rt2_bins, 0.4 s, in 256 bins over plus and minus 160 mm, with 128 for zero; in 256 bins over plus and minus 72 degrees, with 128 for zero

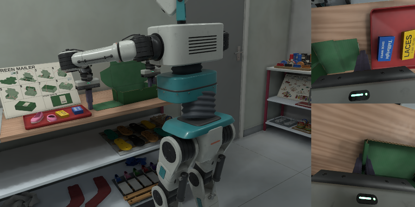R 511 -106 869, 0 -1 -100, 1 100 -1, 9. L 516 328 863, 5 0 -100, 1 100 0, 0. Base. Camera -816 770 1253, 80 -54 -28, -57 -82 -6

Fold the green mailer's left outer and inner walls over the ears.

0 128 128 128 128 128 128 242 127 123 132 116 128 127 255 128 128 128
